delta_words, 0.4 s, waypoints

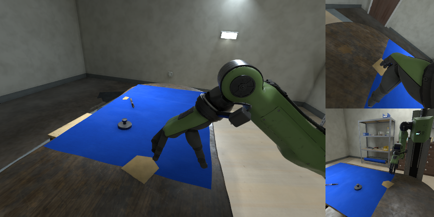R 58 265 284, 10 99 -3, -95 10 29, 96, tips 15 -12 123, 21 106 124, 4 106 125, -13 107 122. Camera 939, 3 42 91, 100 -7 0

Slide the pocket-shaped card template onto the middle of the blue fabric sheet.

R down 21
